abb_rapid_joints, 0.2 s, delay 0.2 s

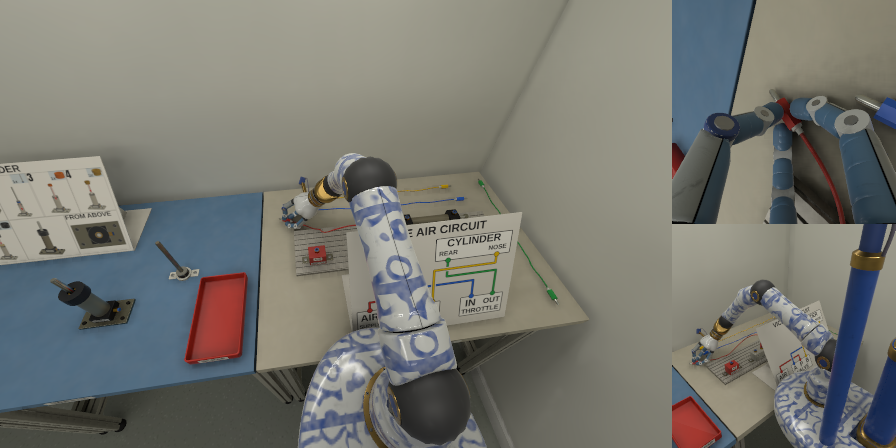R joints -6 60 0 77 64 45 63, 661 219 18, 19 66 -73, -19 -71 -68, 11, tips 0 -10 147, 14 7 147, -14 7 147. Torso joints 575. Base. Head -8 50. Camera 16 140 735, 64 -9 -77, -14 -99 0
MoveAbsJ [-5.9,59.8,-0.4,77.1,63.9,45.4,62.8], vmax, fine, tool0;
g_MoveTo 11.2;
Set_thumb [0.0,-9.5,147.3];
Set_index [14.3,6.7,147.1];
Set_middle [-14.1,6.6,146.9];
Set_torso [575.2];
Set_base [0.0,0.0,0.0];
Set_head [-8.0,49.9];

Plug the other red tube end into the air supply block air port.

MoveAbsJ [-5.9,59.9,-0.4,77.0,63.9,45.4,62.8], vmax, fine, tool0;
g_MoveTo 0.0;
Set_thumb [0.0,-4.0,144.5];
Set_index [4.3,2.8,143.1];
Set_middle [-4.3,2.7,142.8];
Set_base [0.1,-0.1,0.0];
Set_head [-8.0,49.8];
